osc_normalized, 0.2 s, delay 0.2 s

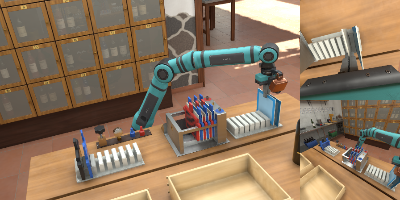R 435 709 1068, 0 0 -100, -20 98 0, 2. Base. Camera 1771 102 1829, -89 1 -46, 7 99 -12

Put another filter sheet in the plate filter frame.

[0.008, -0.056, 0.277, 0.016, -0.011, 0.000, 1.00, 0.000, 0.000, 0.000]
